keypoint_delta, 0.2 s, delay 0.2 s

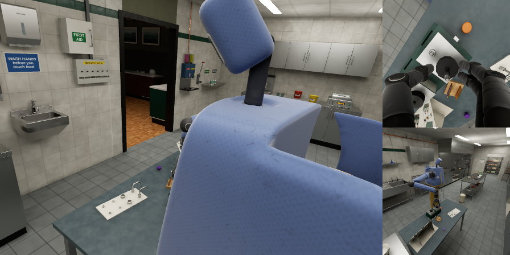R 15 749 1108, 0 100 0, -100 0 -10, 56, tips 0 -40 176, 15 39 178, -15 39 178. Base. Camera 921, 3 34 94, 100 -8 0

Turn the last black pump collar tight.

R499500501475500555523500446t500500500i500500500m500500500
